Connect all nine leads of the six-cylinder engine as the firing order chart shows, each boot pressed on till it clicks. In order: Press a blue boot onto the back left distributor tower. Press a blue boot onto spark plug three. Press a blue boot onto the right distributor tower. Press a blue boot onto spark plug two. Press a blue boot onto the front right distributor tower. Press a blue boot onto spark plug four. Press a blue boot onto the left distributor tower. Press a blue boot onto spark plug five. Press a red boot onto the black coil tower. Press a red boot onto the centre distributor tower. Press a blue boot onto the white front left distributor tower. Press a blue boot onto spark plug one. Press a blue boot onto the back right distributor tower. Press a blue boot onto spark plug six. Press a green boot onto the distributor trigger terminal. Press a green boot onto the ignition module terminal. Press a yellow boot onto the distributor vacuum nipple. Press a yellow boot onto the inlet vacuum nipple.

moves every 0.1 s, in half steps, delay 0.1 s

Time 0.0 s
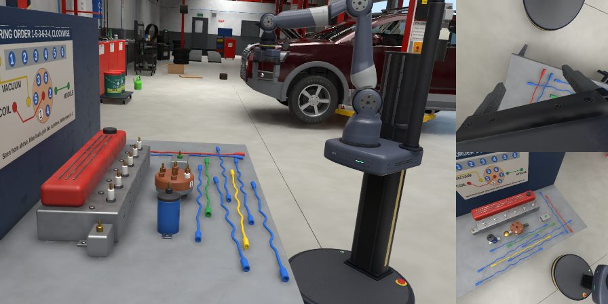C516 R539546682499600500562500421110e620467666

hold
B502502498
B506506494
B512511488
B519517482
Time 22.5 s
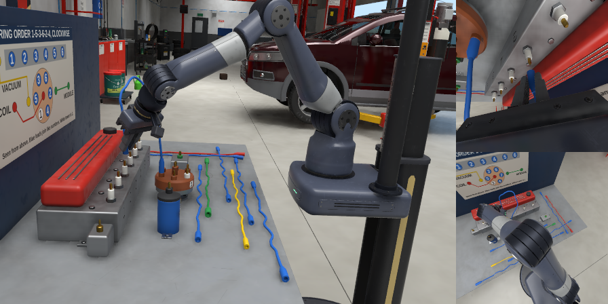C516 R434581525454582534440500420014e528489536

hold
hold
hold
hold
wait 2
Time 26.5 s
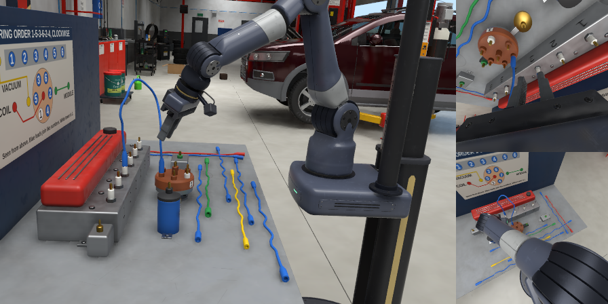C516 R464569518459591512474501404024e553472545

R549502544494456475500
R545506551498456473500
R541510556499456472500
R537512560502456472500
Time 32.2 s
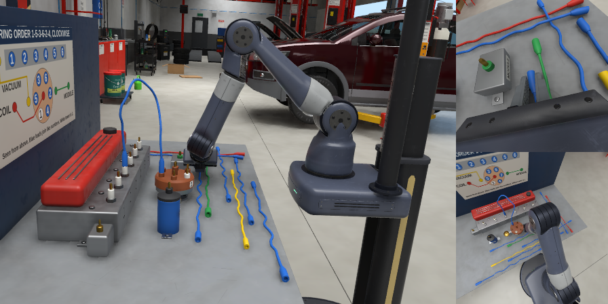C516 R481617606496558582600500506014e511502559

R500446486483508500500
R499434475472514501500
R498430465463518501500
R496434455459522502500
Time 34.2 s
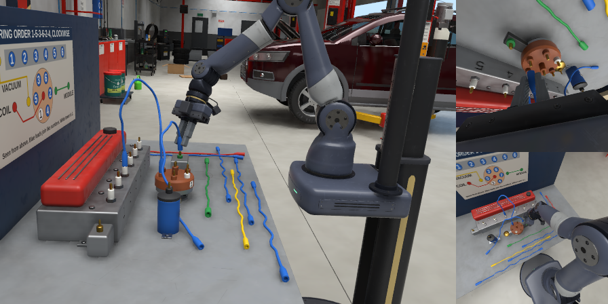C516 R468584552472586459582500443014e545474567

R497514492493506504500
R500508497497502503500
hold
hold
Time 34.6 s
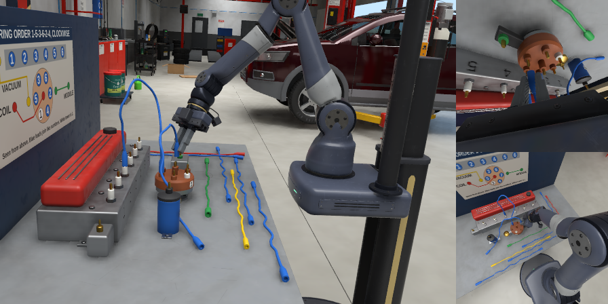C516 R466587549465581454580500440014e542476568

hold
hold
hold
hold
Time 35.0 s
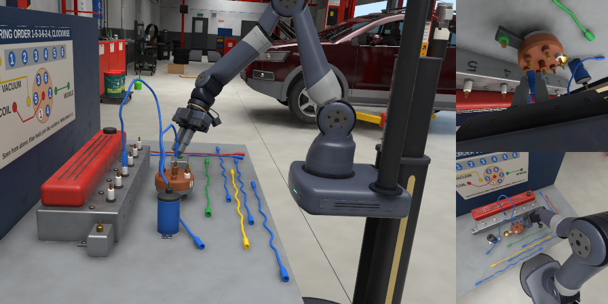C516 R466587549465581454580500440014e542476568

hold
hold
hold
hold
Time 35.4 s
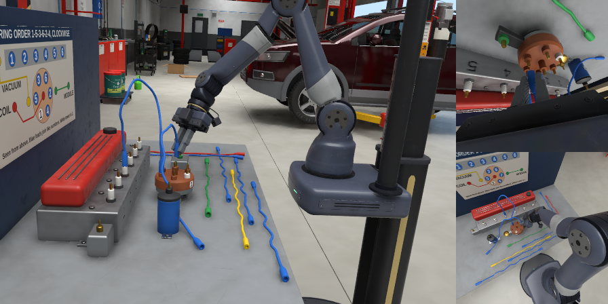C516 R466587549465581454580500440014e542476568

R501504499
R500508500499500501500
R500514500
R500518500499500501500
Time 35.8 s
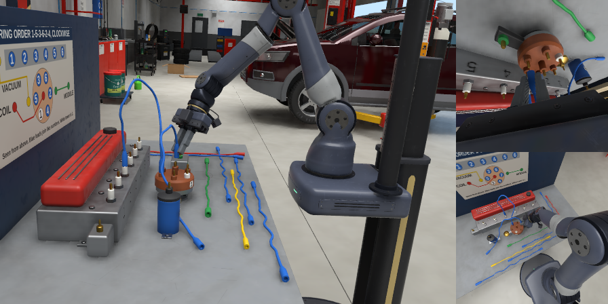C516 R466589549465581453580500440014e540476569

R500522500
R501522501
R501524501
R503526500
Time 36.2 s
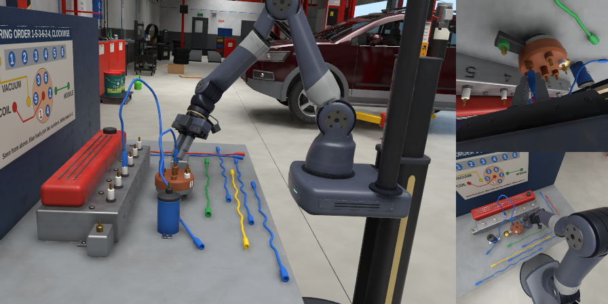C516 R466593549464580453580501440014e538478569

R503522500
R501520499
R503510500
R503506500
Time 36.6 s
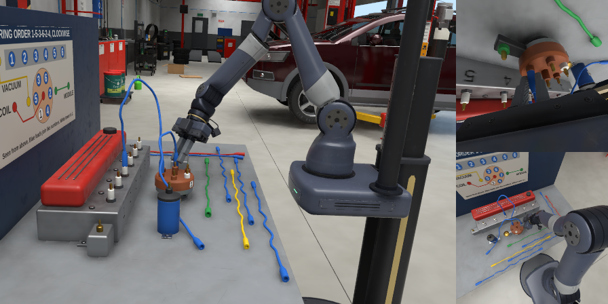C516 R466595549463580452580501440014e536479570

R503500500
R503496500
R503494500
hold
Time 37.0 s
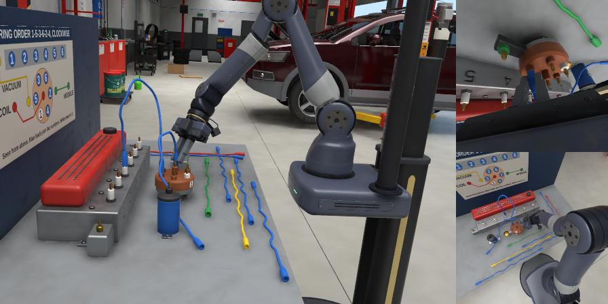C516 R466595549464581453580500440014e536479569

hold
R503494500497500500510
R503494500497500500509
hold
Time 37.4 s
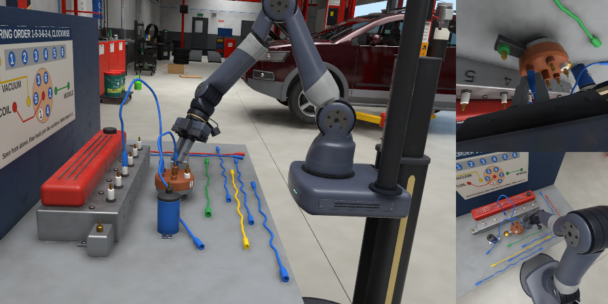C516 R466595549464581453580500440016e536479569

hold
R503496503
R507486510
R514470517
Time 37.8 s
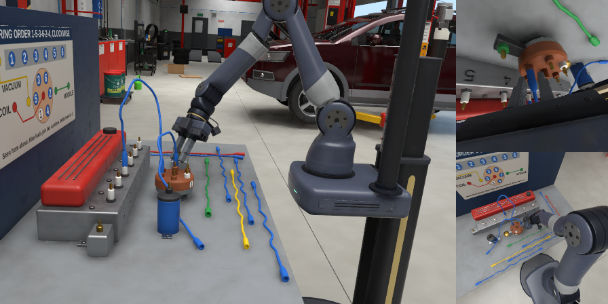C516 R466594549464580452580500440023e537479569

R522456524501504499500
R526452525507510496500
R526454522511520491500
R526462511514528486500
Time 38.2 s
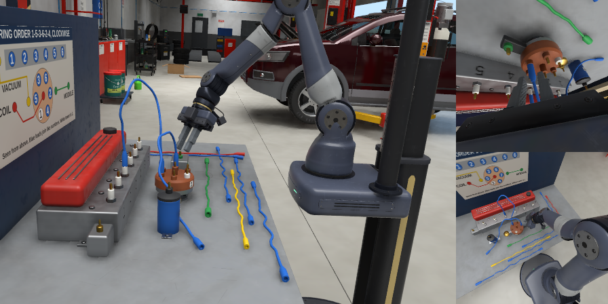C516 R470586554464582456577500437023e546474569

R526472502517536483500
R524478495517542480500
R524480490514544477500
R522482485515544476516
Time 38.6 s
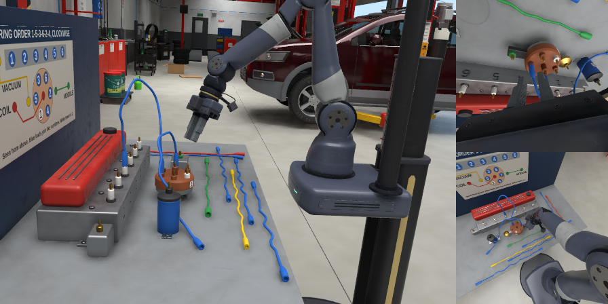C516 R476579555466590475558500419023e559469564

R524484481514544474500
R524486478509544476500
R525490474507546473500
R523492467505546472500
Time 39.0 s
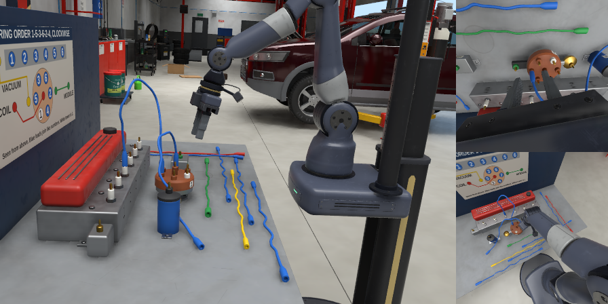C516 R481575551478597494529500404039e562468560

R523494461502544472500
R522496457499544475500
R520498456498544473500
R520500450495544473500
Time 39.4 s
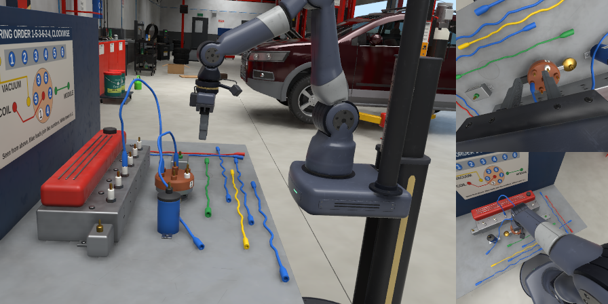C516 R486574542497600500495500400039e557469556

R519504446492544476500
R517506442491546475500
R516508440488544475500
R513512437485544478500
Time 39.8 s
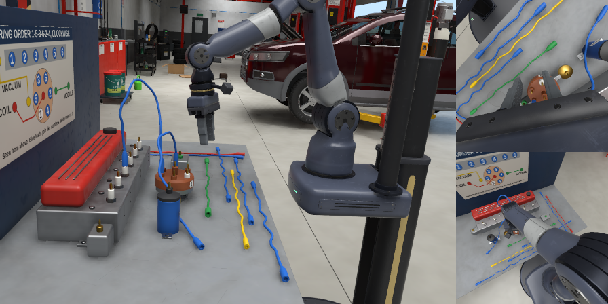C516 R490575530517598494461500408039e550472553

R511516436484544479500
R511520433484546479500
R510522432481546482500
R507524432480546483500
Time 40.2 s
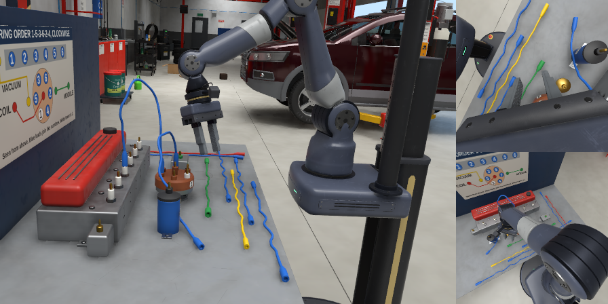C516 R493578516528593475433501426039e543475550

R506528433480544486500
R504532432477544489500
R501534432476546491500
R499540435474546492500
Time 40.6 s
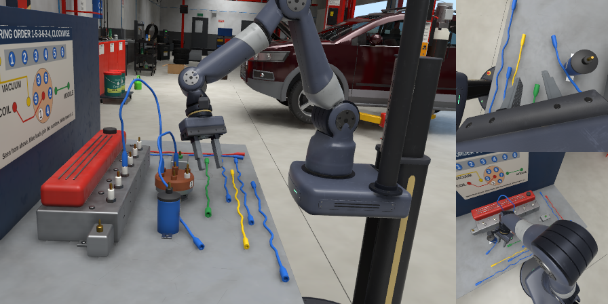C516 R494585500526584452412500453039e539478547

R496544441476544493500
R495548442476546496500
R495550445476546499500
R495552453476544502500
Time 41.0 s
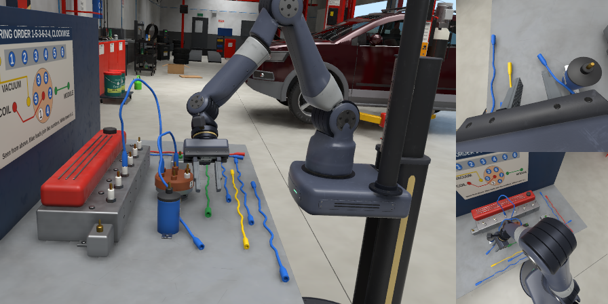C516 R493594485510572431401501486039e533483543

R494552461477542503500
R494542475483534503500
R497530486490522504500
R497516494494512503500
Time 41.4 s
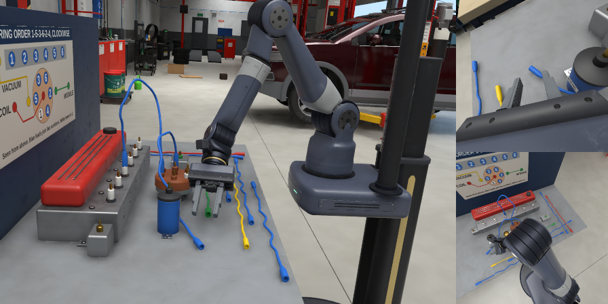C516 R492605476488560421401501516039e526491535

hold
hold
hold
R501498501
hold
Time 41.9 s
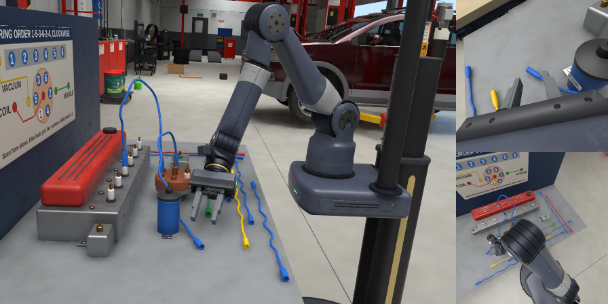C516 R491608475483558420402500521039e525493534

R498504493501500501500
R497512483
R495522470503502500500
R492528462504504498500
R492530468
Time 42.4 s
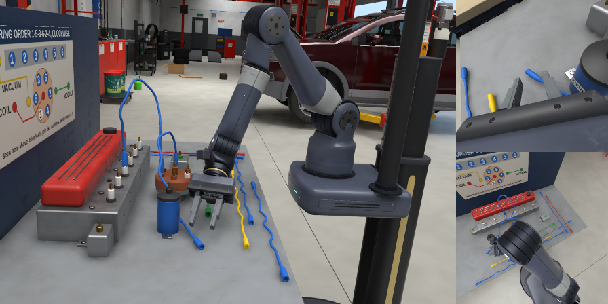C516 R490610471482559421402500522039e524495530

R495526479
R498518490
R500510497
R501504501
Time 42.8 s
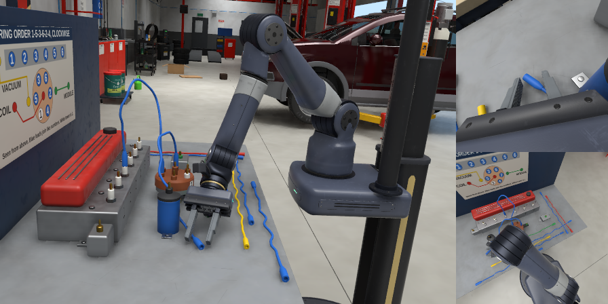C516 R489616466482560422403500523039e522500525

hold
hold
R500498503500500500461
hold
hold
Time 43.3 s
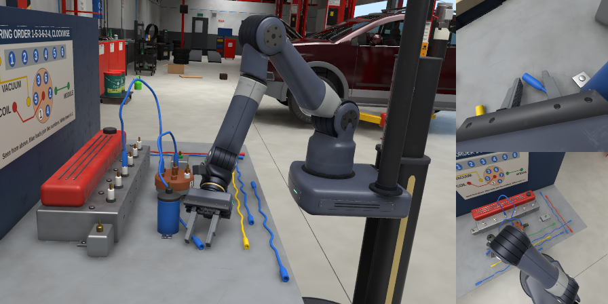C516 R489617466482560422403500523035e522501525

hold
hold
hold
hold
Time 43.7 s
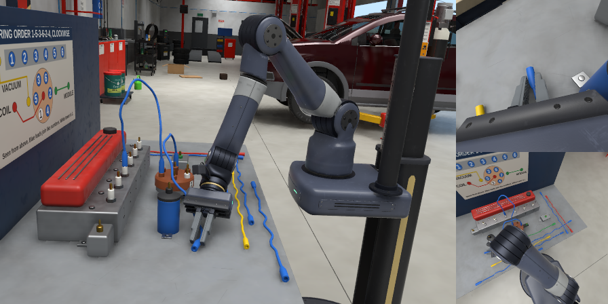C516 R489617466482560422403500523014e522501525

hold
hold
hold
hold
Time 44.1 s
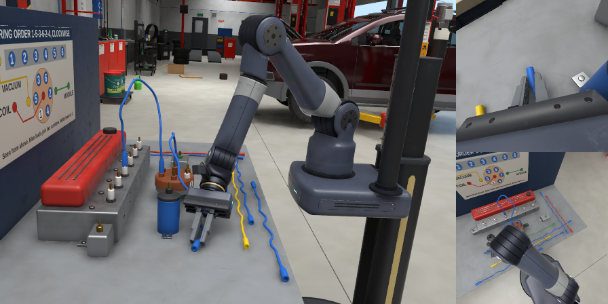C516 R489617466482560422403500523013e522501525

R501500501500500500526
hold
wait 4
R500498500
hold
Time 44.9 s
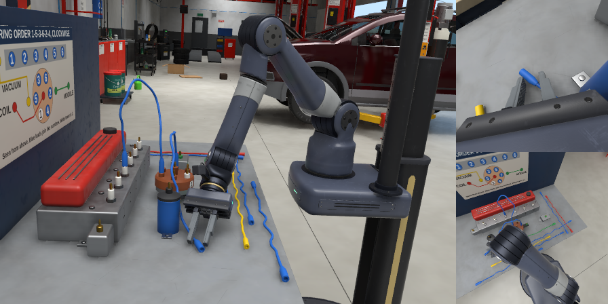C516 R489617466482560422403500523032e521501525

hold
hold
R502494504
R503486508
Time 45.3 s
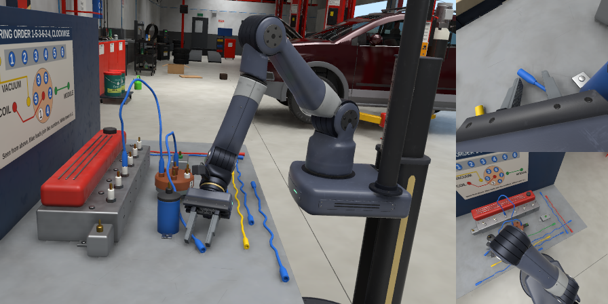C516 R489617465482560422403500523039e522501525

R506474520
R511462535497498500500
R511460541496498502500
R509468539496498502500
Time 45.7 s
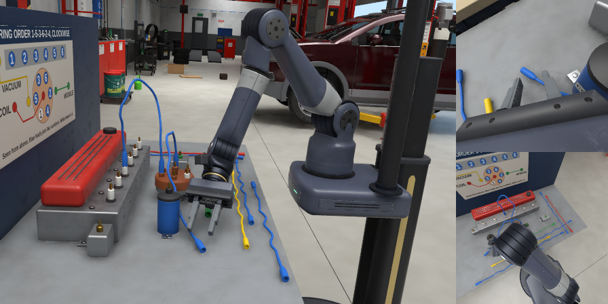C516 R490611471482559421403500522039e524496529

R508480527
hold
hold
hold
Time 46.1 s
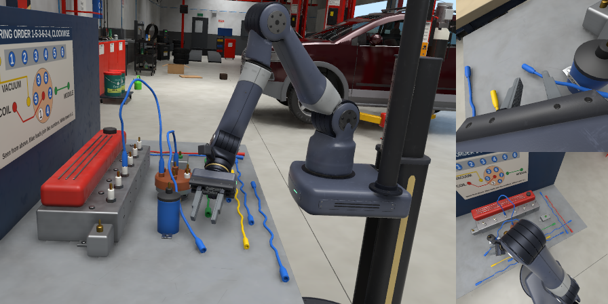C516 R491607475482558420402500522039e525493534

hold
hold
R500498503
hold
